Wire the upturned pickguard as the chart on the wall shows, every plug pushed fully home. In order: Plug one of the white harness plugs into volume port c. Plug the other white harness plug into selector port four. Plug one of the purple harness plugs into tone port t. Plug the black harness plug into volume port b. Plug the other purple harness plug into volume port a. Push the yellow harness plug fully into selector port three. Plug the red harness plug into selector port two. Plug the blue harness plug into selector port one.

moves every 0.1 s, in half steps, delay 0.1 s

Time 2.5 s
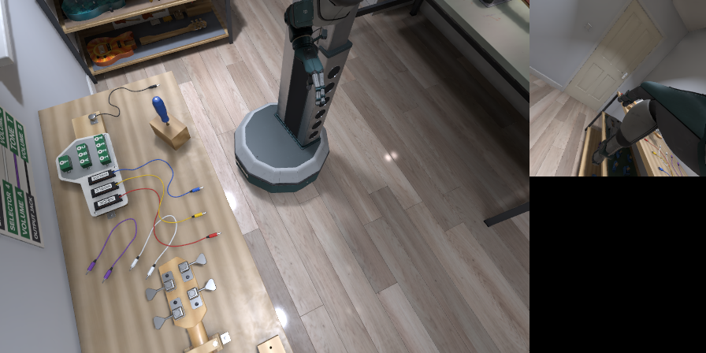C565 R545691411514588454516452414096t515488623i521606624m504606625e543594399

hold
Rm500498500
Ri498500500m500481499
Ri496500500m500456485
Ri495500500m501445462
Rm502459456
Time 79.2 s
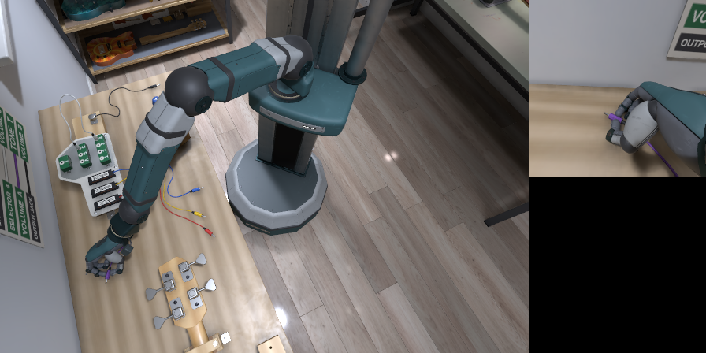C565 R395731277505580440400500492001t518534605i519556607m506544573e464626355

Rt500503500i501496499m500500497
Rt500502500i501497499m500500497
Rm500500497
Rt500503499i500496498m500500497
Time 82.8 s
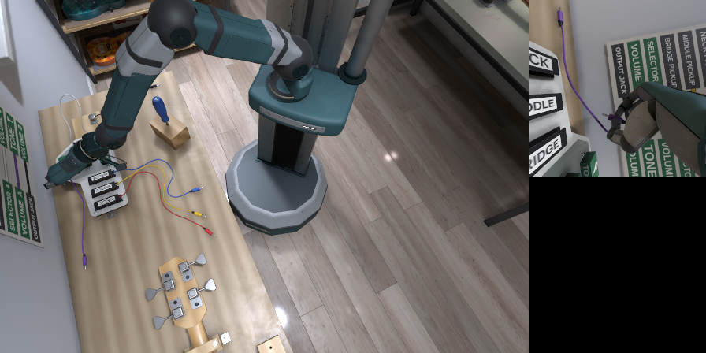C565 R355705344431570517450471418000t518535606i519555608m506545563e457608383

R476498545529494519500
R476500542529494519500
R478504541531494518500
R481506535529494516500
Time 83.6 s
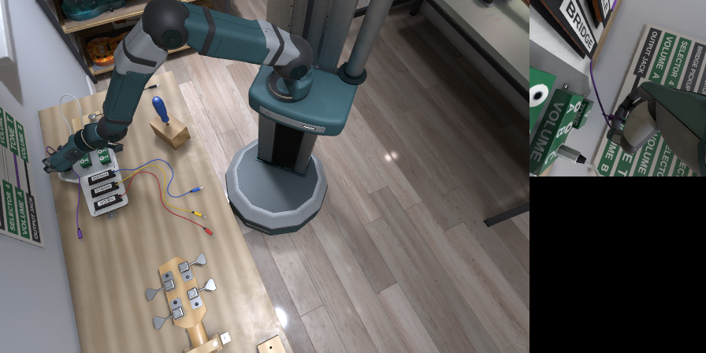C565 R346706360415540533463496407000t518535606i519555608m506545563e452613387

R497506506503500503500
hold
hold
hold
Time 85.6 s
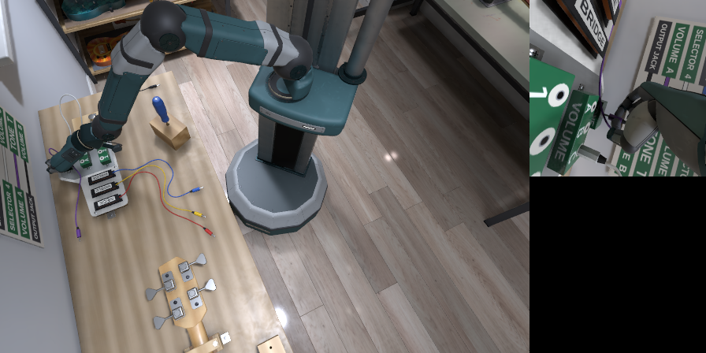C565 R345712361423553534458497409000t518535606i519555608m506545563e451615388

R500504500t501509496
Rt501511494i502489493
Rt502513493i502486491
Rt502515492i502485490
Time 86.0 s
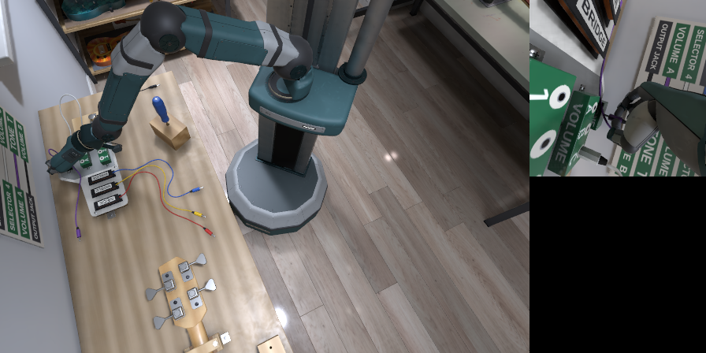C565 R345712361423553534458497409000t517535606i519555608m506545563e451615388

Rt503514493i503486491
R500504500t503516491i504484489
R500510500t503518490i504482488
R501512501t503519488i504481486
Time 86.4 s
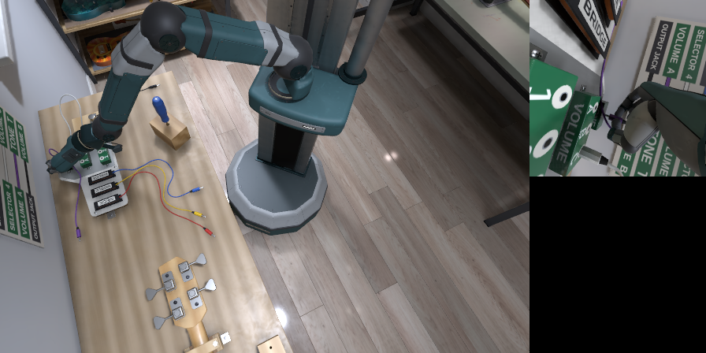C565 R345713361422553534458497409000t517535606i519555608m506545563e450615388

R501516501
R501514501
R503516503
R503518503
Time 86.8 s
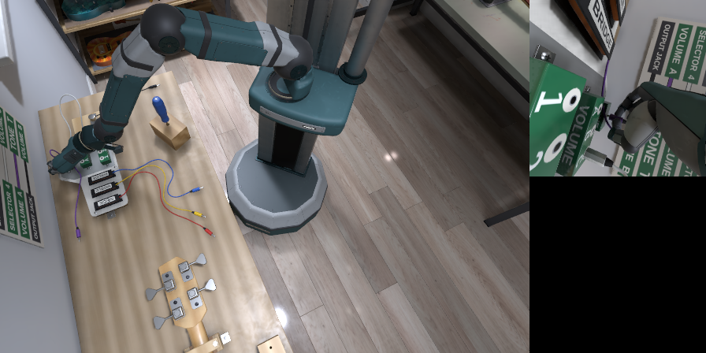C565 R345714361422553534458496409000t516536606i519556609m506545563e450616387

R503518503500500497500
R503520503
R503520503
R503516503
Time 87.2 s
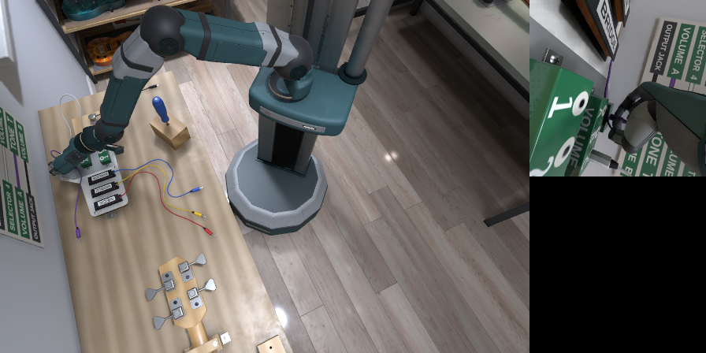C565 R345715361423553534458496409000t516536606i519556609m506545563e449617387

R503516503
hold
hold
R503508503t503511494i502487492
R503500503t500502499i500497499
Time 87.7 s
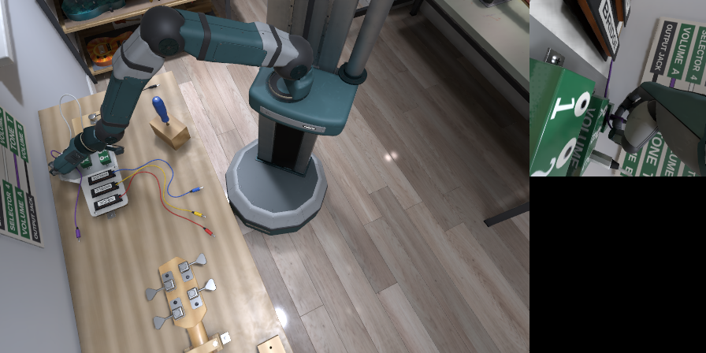C565 R345715361423553534458496409000t516536606i519556609m506545563e449617387

R503500503t499498500i499501500
Rt499496500i498503499
Rt500492500i499509499m500500502
Rt501493502i499509499m500499506
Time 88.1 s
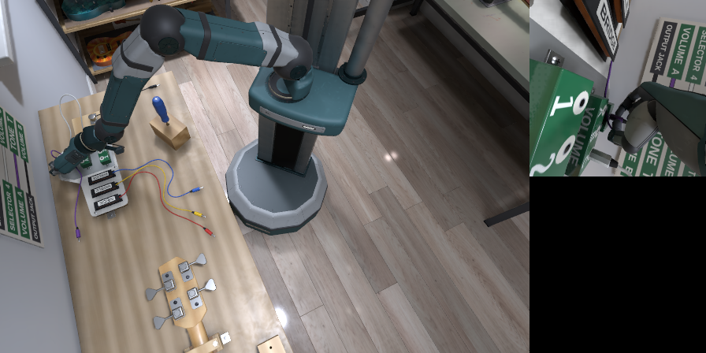C565 R345715361423554534458497409005t515532606i518560608m506545563e450617387

Rt502497501
Ri500501499m500500506
Rm500500506
Ri500498500
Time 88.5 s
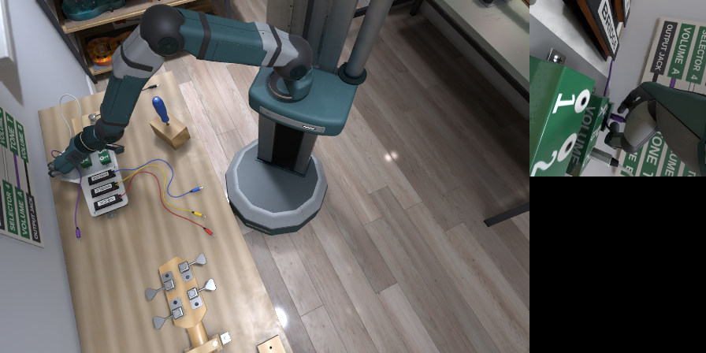C565 R345715362423554534458497409010t517529607i517566608m506544571e450617388

R504498499m500500503
R516492493500498500500
R527486488500496500500
R540482481500496500500
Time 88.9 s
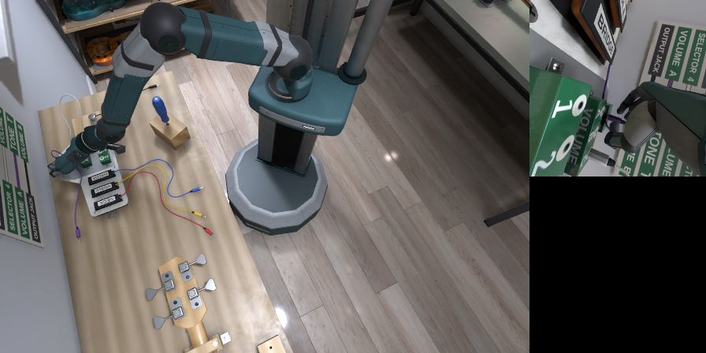C565 R348714360422554533459497409010t517529607i517565608m506544574e451614387

R543470484501494499500
R538454497506496494500
R532446511512496489500
R528454523519496482500
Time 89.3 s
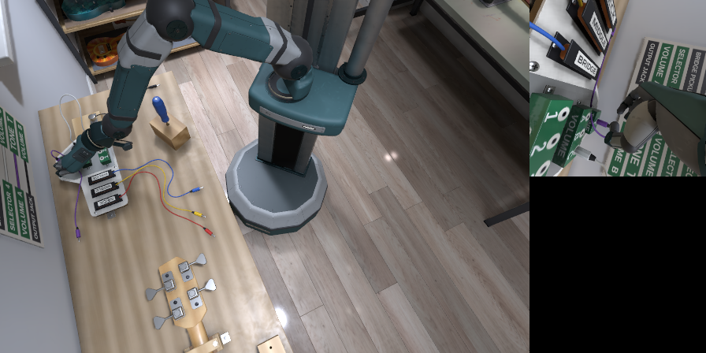C565 R357705359423555533462503407010t517529607i517565608m506544574e458603388

R525468535523496475500
R523478542525496474500
R524486546523494472500
R524492549523494472500
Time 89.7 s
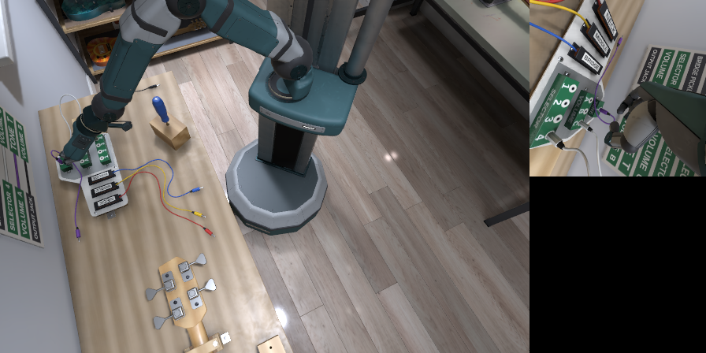C565 R363700367433562540469526408010t517529607i517565608m506544574e464595392

R524496551522494471500
R526500556521494469500
R526502556521494469500
R526506556518494469500
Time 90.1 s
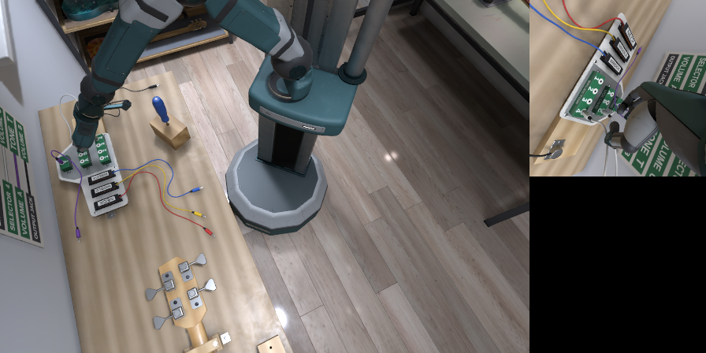C565 R369700379444568548481546413010t517529607i517565608m506544574e466592396

R526508559518494469500
R525510561516492468500
R525512561515492466500
R525516561512492466500
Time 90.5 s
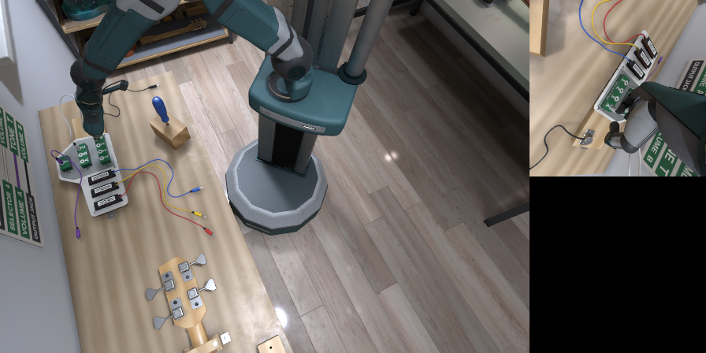C565 R376702391458573553499558419010t517529607i517565608m506544574e465593399

R527516563511492468500
R525516564509494466500
R525518564508494465500
R525520564505492465500
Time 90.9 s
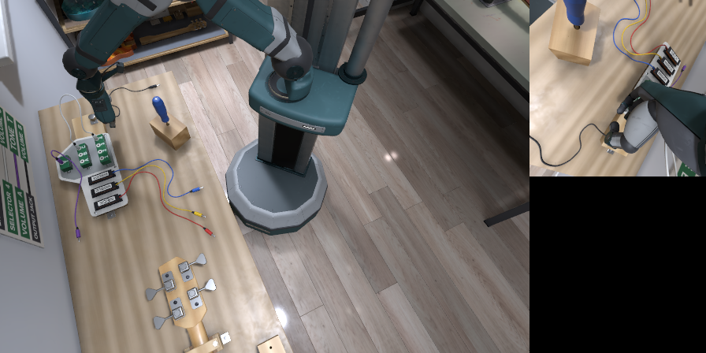C565 R382706405474578556519562424010t517529607i517565608m506544574e460597404

R525520561502492465500
R525522561501494466500
R525522561499494465500
R524522560497494465500
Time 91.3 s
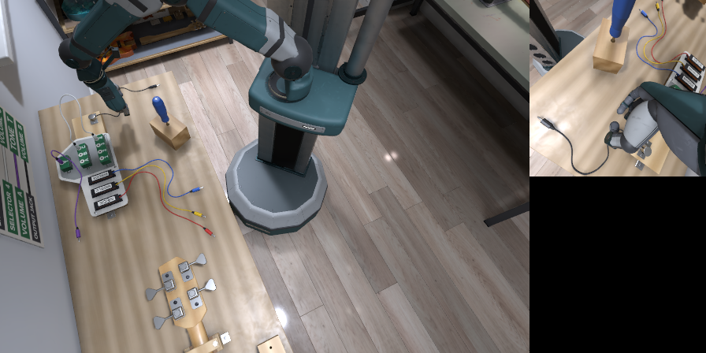C565 R389710419492582556539554426010t517529607i517565608m506544574e453605410

R524524557495494466500
R524524554492494466500
R523524553491496464500
R521526551489496466500
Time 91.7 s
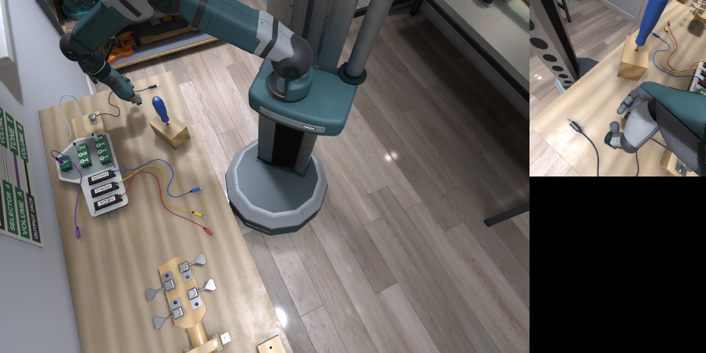C565 R395715432512585551555537425010t517529607i517565608m506544574e446617418

R520526547487496469500
R517526544485496470500
R516526540485496470500
R513526534485498473500
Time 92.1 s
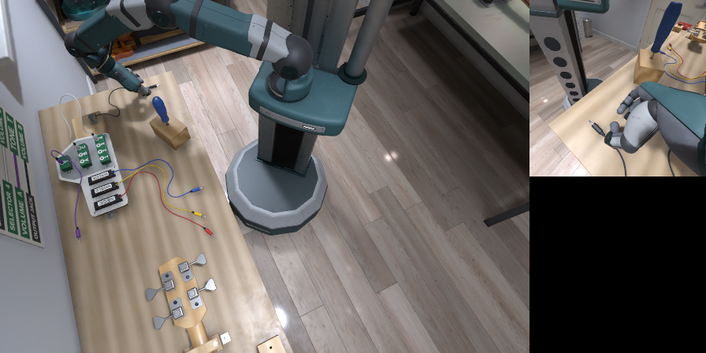C565 R400721443530585542564515424010t517529607i517565608m506544574e441634426

R511524526488498478500
R509524519490498484500
R505522511493498490500
R503512503
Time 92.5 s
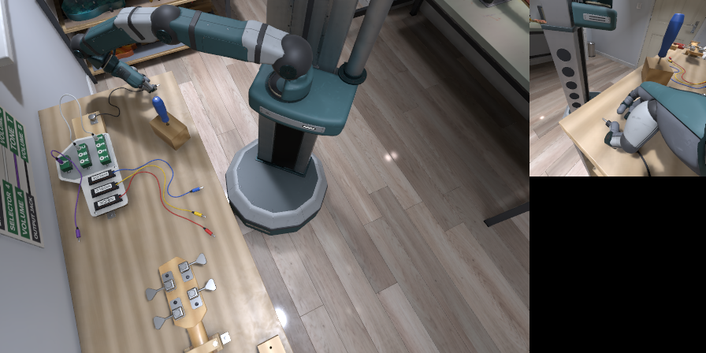C565 R402726448541584536566500425010t517529607i517565608m506544574e440649430

hold
hold
hold
R499502501t500496500i500503500
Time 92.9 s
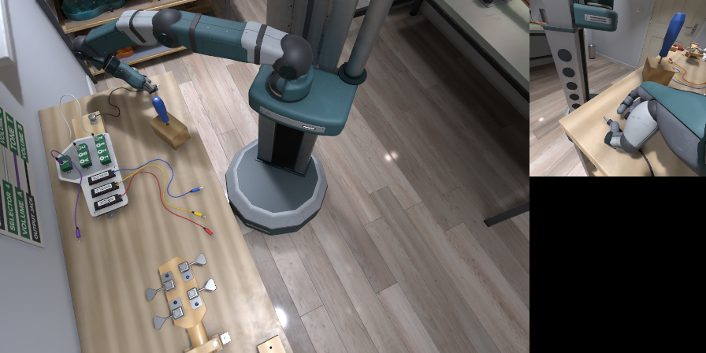C565 R402726447541584536566500425010t517529607i517565608m506544574e440649430

R500506503500502500500
R500508506t500497500
R498510504
R500510503
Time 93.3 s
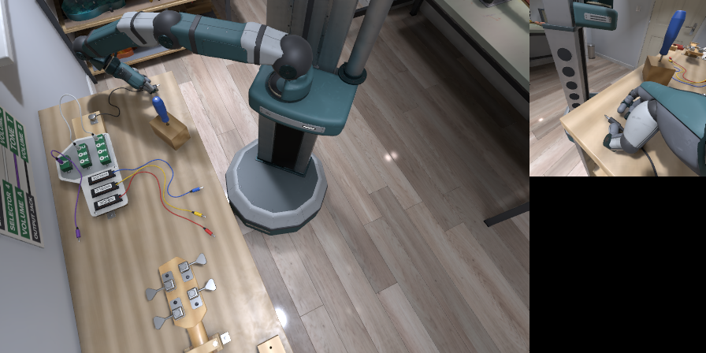C565 R402728448541584535565500424015t517526606i517568608m506544574e440652430

R500510500
R500510500
R500510500
R500510500
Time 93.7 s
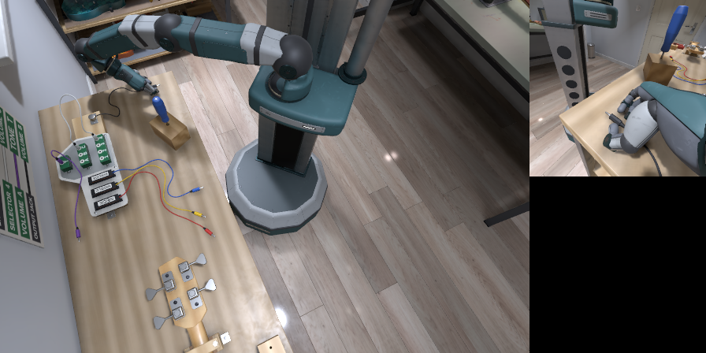C565 R402730448541584535565500424015t517526606i517568608m506544574e440654430

R501512499
R501510499
R500500500i499501500
Rt499500500
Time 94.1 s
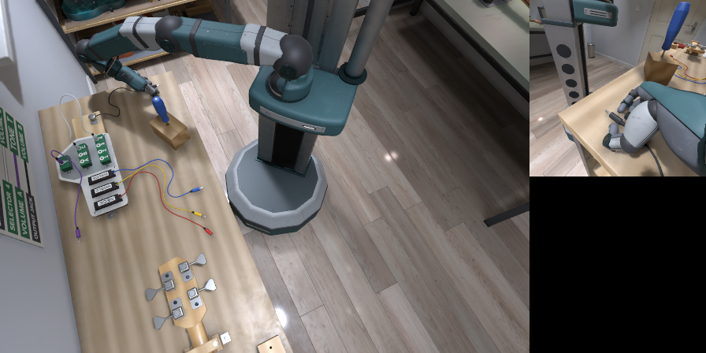C565 R402731448541584535565500424015t518526606i518567608m506544574e440655430

hold
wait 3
Rt500505500i500495500
hold
R501502499
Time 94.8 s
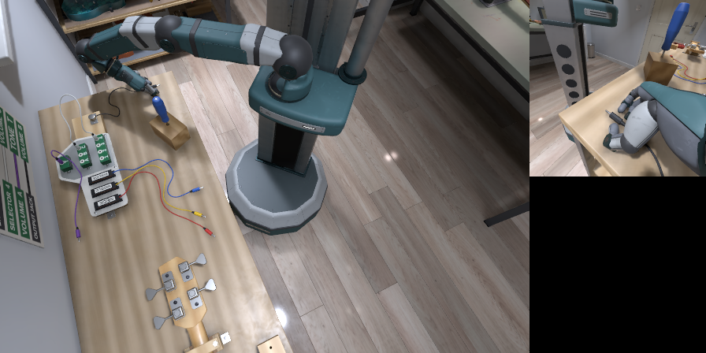C565 R402731448541584535565500424012t517528606i517566608m506544574e440655430

R500504500i500495500
R500504500i501495500
Rt500502500
Rt500503500i501496500
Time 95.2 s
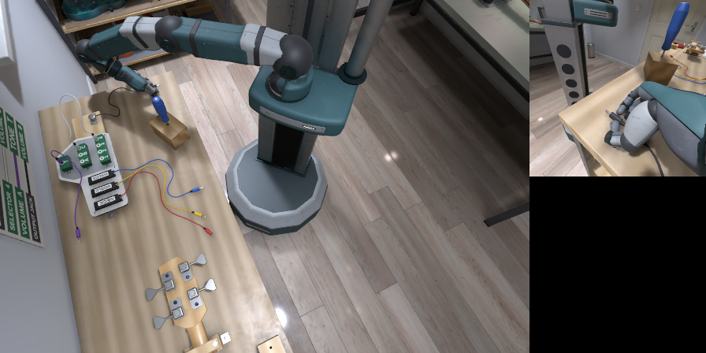C565 R402731448541584535565500424006t518531606i518560607m506544574e440655430

Rt500504501i500496501
Ri500496501
Rt499500500i499500500
Rt500502498i501497498m500500499
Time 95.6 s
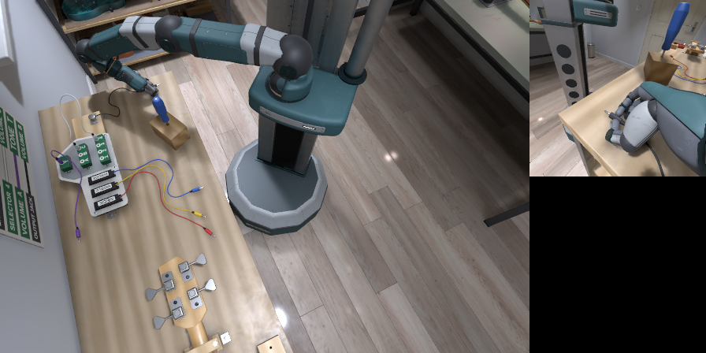C565 R402731448541584535565500424002t518533607i519557608m506544574e440655430

Rt500506496i501494496m500500497
Rt500507496i501493496
Rm500500497
Rt501507498i501493497m500500497
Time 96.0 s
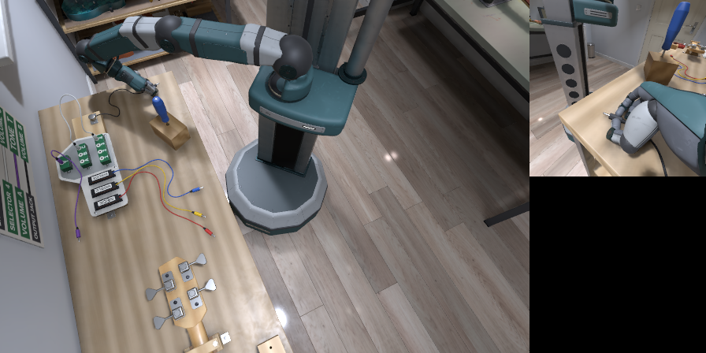C565 R402731448541584535565500424000t518535605i519556607m506544571e440655430

Rm500500497
R500504500m500500497
R500504500m500500497
hold
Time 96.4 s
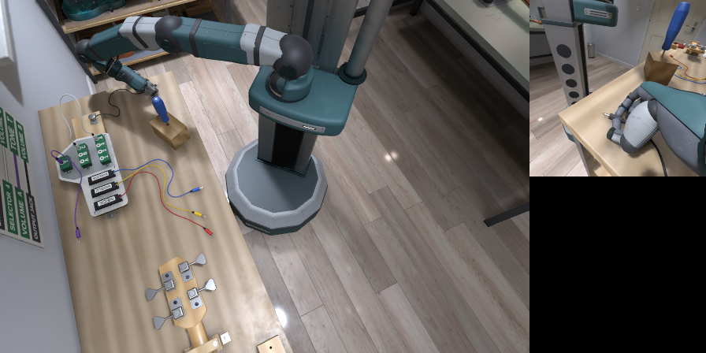C565 R402731448541584535565500424000t518535605i519556607m506544567e440655430

R500496500t501511495i502489494m500500497
R499486499t502517491i503484490
R497472494t502514492i502486491m500501498
R495456486500498500500t502510494i500489493m500501498
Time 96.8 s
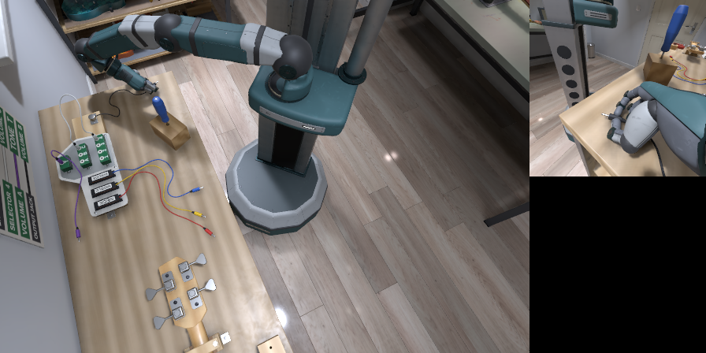C565 R402728448541584536565500424000t517536606i520556608m506544564e440652430

R491448479504496504500t502507496i500492495m500501498
R487450471508498514500
R485454467514500523500
R482456461516502529500t502509496i502491494
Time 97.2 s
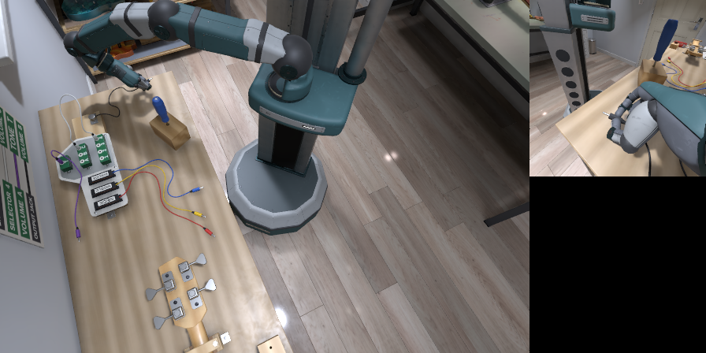C565 R399718442532585541566511425000t518535606i519555608m506545562e441636425

R480458456515504533500t502511495i503489493
R478462454515504536500t502513493i503487491
R478466454512504536500t502515492i503486490
R478470454511504534500t503517490i504484488
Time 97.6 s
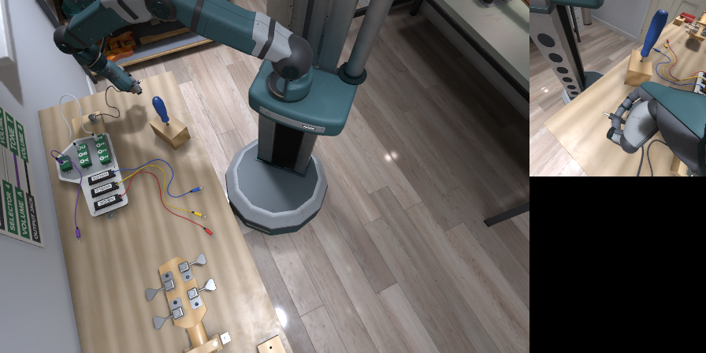C565 R393710432511586550557536426000t518536606i519555608m506545562e447616417

R476474454509504536500i504483488
R476478454506504536500
R477478453505504537500t502519489i504482487
R476480451502506537500
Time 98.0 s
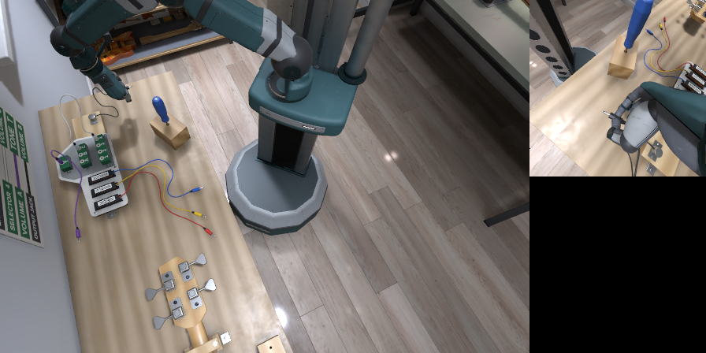C565 R387704421490583555543553427000t518536606i519555608m506545562e454603411

R476482451502506537500
R476484451499506537500
R477486450498508535500
R476486449496508537500
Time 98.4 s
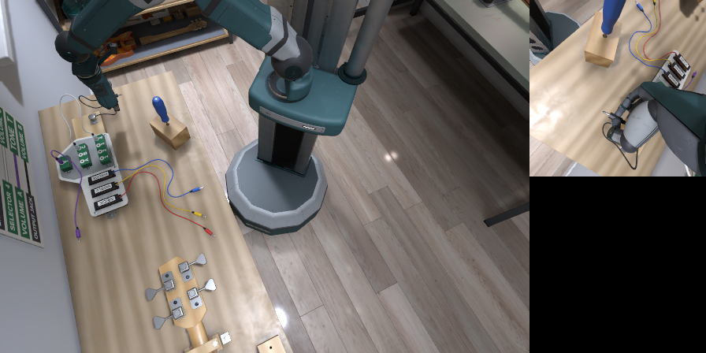C565 R381701410471578556522562425000t518536606i519555608m506545562e461595406

R474488447493506537500
R476490449492506535500
R476492449489508535500
R476494449489508535500
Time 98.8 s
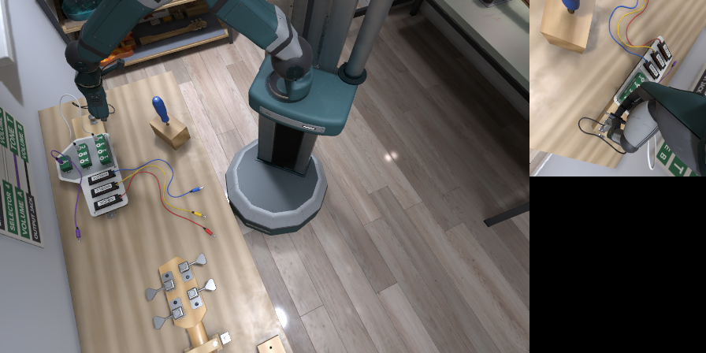C565 R375698399454571554501561421000t518536606i519555608m506545562e466591403

R476496449486506535500
R479498449486506535500
R478498451485506534500
R478500451484506532500
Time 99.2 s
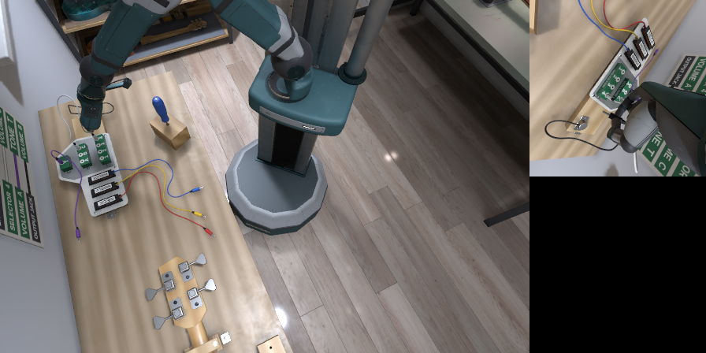C565 R369697389440563549482550415000t518536606i519555608m506545562e468590400

R478504451482506534500
R478506454481504532500
R480508456479504531500
R480510459479504531500
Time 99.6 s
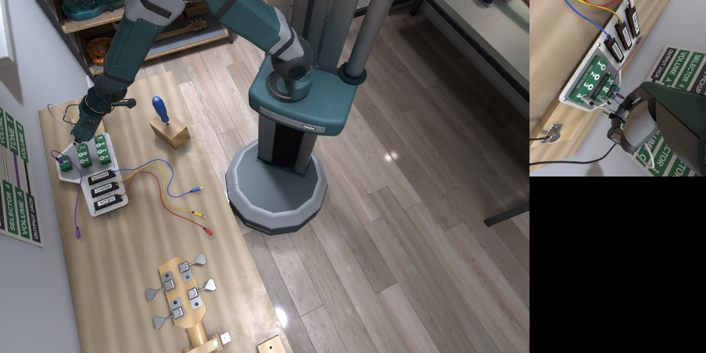C565 R363698379428554544469531410000t518536606i519555608m506545562e466592396

R481516460479502531500
R482518461478502529500
R487522469480502528500
R489524477480502525500
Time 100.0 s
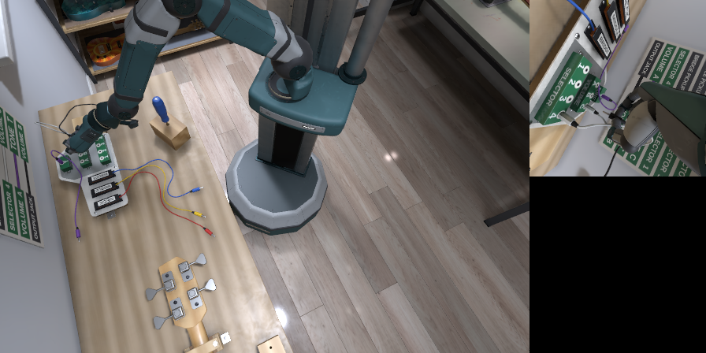C565 R359701371418544538462509408000t518536606i519555608m506545562e460600392

R492526483485502519500
R495530486491500511500
R499528490t502516490i503484489
Rt502512493i503487492
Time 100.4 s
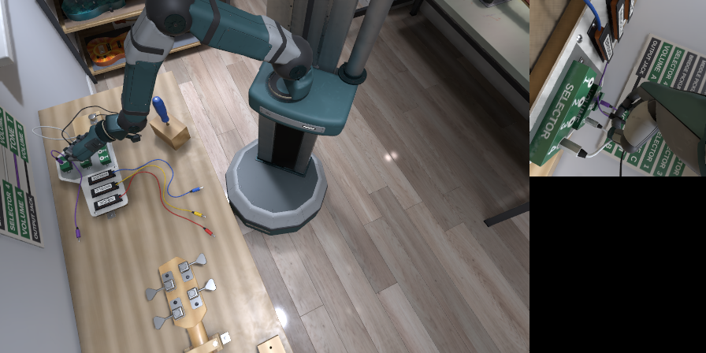C565 R358707368415539535461498408000t518536606i519555608m506545562e455607390

R500504500t501509496i502490495
R500500500
hold
hold
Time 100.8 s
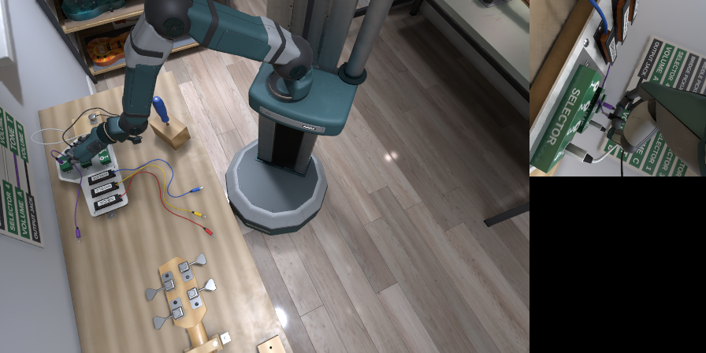C565 R358707368415539535461498408000t517535607i522555609m506545562e455607390

hold
hold
R500500500498500504500
R500502500496500507500
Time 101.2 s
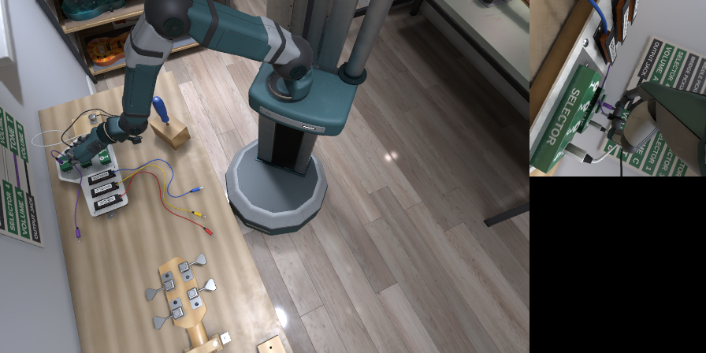C565 R358707368414538535461497408000t517535607i522555609m506545562e454608390

R499504499494500508500
R497504500494500511500
R499506501494500511500
R500508500494500508500t503510494
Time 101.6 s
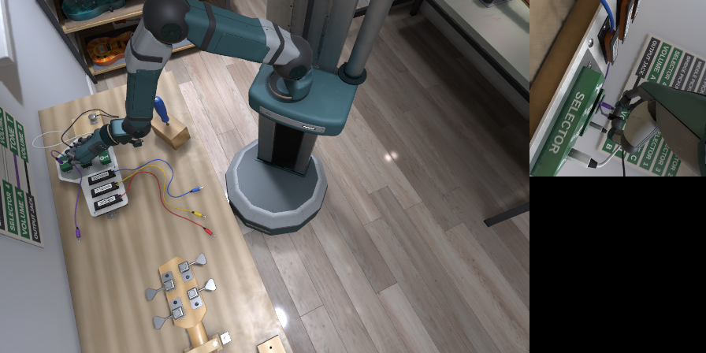C565 R357708368412533534461490408000t517535607i522555609m506545562e452611389

R500510500496500507500
R500510500
R500508500499500501500
R500508500
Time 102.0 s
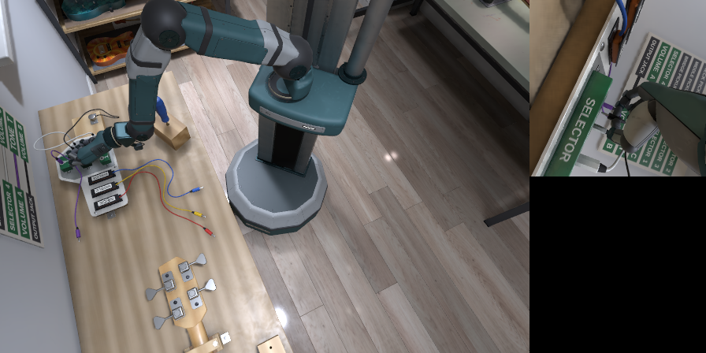C565 R357710368411531533461487409000t518535607i522555609m506545562e451614389

R500506500
R501504501
R503506500t503512494i499489493
R503508500t503514492i499488491
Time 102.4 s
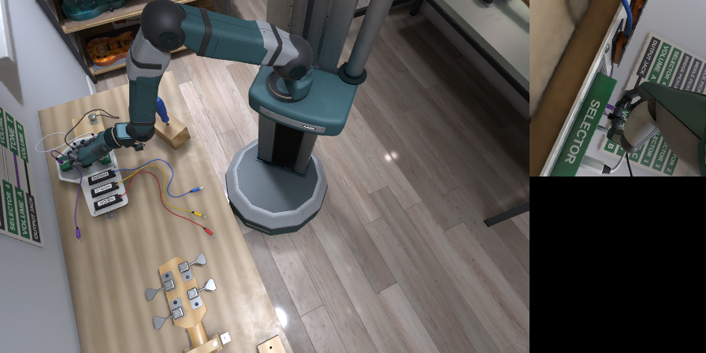C565 R357711368411531533461487409000t517535607i521555609m506545562e450615389

Rt503512493i500489493
R500502500t504514492i502489493
R500502500t504516491i502487492
Rt504518489i503485490
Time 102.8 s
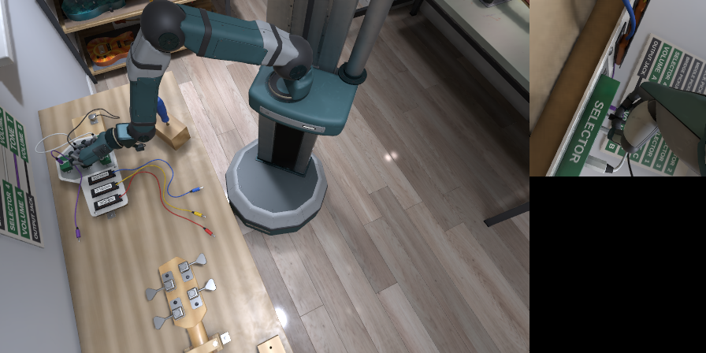C565 R358711368411531534461487409000t517535606i519555608m506545562e450615389

Rt505520488i504483489
Rt505520487i504482488
R500506500
R499510499i504483488
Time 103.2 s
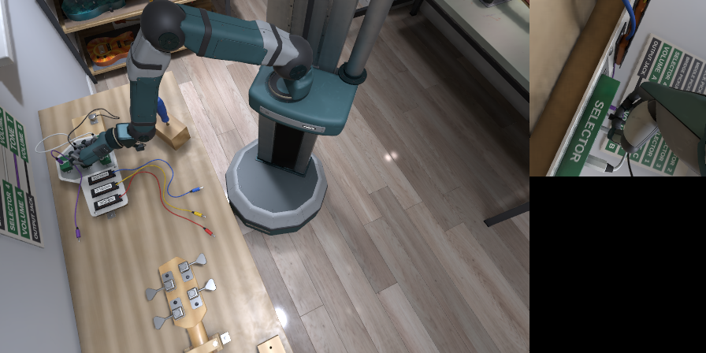C565 R358712368411531534461487409000t517535607i519554608m506545562e450615389

R499514499
R499516499
R499514499
R500516500
